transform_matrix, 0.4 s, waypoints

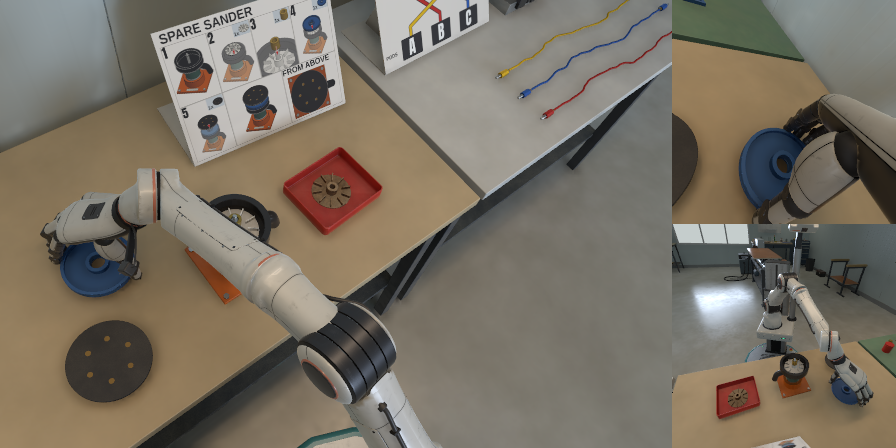R 641 483 38, -4 4 -100, 42 91 2, 131, tips 22 -8 177, 30 144 178, 5 145 178, -17 138 173, -39 138 150. Camera 96 302 1093, 45 -25 -86, -24 -96 15
matrix: -0.907 0.418 -0.041 0.641 0.417 0.908 0.043 0.483 0.055 0.022 -0.998 0.038; gripper: 0.131; thumb: 0.022 -0.008 0.177; index: 0.030 0.144 0.178; middle: 0.005 0.145 0.178; ring: -0.017 0.138 0.173; little: -0.039 0.138 0.150

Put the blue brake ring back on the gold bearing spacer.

matrix: -0.861 0.507 -0.034 0.637 0.505 0.862 0.048 0.424 0.054 0.024 -0.998 0.171; gripper: 0.116; thumb: 0.022 0.005 0.179; index: 0.029 0.137 0.180; middle: 0.006 0.140 0.178; ring: -0.017 0.137 0.173
